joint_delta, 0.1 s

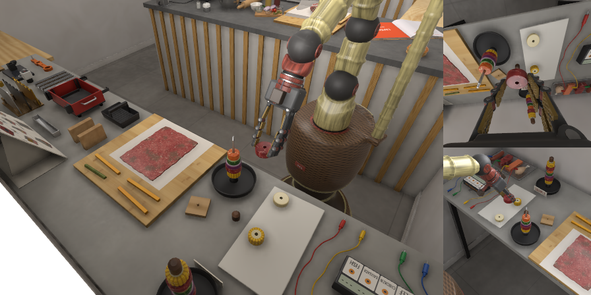R joints -12 -13 23 103 -3 39 6, 584 106 230, 47 6 -88, -12 99 1, 52. Torso joints 96. Base. Camera 1024 493 759, -43 -59 -68, -78 62 -4

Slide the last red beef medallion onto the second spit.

R540514481468488543513498 B500500500
